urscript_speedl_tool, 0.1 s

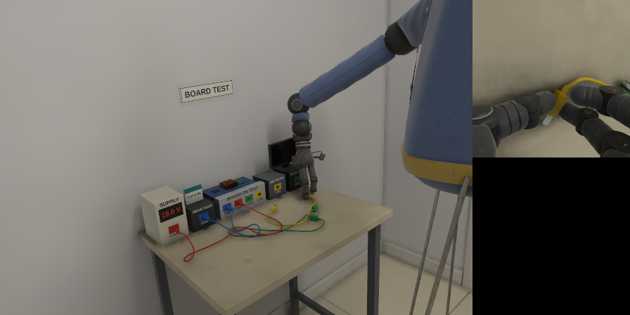R 228 566 1297, -2 94 -34, 5 -34 -94, 8, tips 0 -7 171, 15 27 160, -15 20 180. Base. Camera 585, -3 29 96, 100 10 0

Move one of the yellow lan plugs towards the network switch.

speedl(in_tool([0.000, 0.000, 0.000, 0.00, 0.00, 0.00]), a=5)
rq_move(226)
set_thumb([0.000, 0.000, 0.000])
set_index([0.000, 0.000, 0.000])
set_middle([0.000, 0.011, -0.009])
set_base([0.000, 0.000, 0.00])
